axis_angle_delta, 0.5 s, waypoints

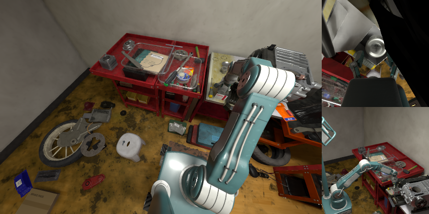R 645 -98 877, 14 -15 -98, -75 -66 -1, 50. Base. Head 18 58. Camera 8 176 1468, 50 16 -85, 31 -95 0

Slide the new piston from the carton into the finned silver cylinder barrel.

position: 0.1 -0.1 -2.3; rotation: -0.62 -0.53 -0.57 0.7
base: 0.0 0.0 0.0
